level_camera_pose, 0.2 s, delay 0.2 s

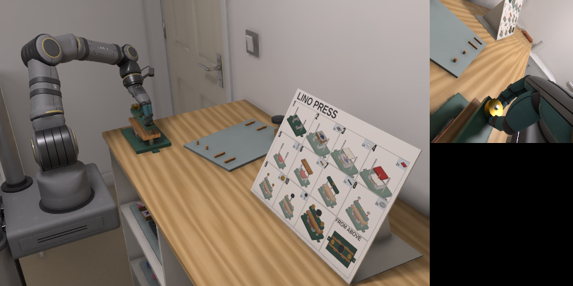R -262 604 1464, 0 100 -1, 41 -1 -91, 19, tips 10 24 104, 17 57 105, 6 53 105. Base. Camera 1652, -3 43 90, 100 7 0
R434651616500600499541499409019t500500500i500500500m500500500 B500500500

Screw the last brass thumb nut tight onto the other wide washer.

R435651617500600499541500409021t500499500i501502500m500501500
